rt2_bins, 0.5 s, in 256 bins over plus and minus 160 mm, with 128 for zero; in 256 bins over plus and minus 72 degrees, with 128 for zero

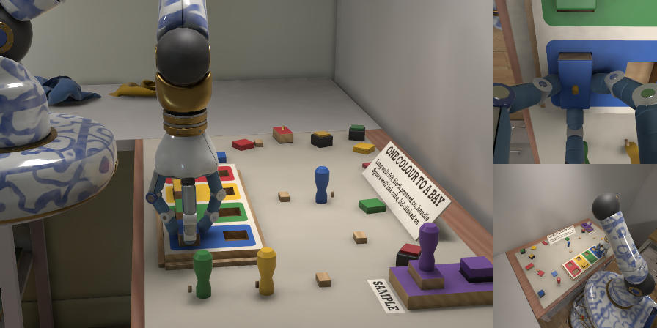R 336 -200 55, 0 3 -100, 87 -50 -2, 29, tips 0 -22 146, 20 12 145, -18 11 144. Base. Camera 290 -1211 507, 12 94 -33, 99 -13 0

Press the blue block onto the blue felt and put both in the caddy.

0 129 127 120 128 128 128 231 128 128 128 128 128 128 128 128 128 128 128 128
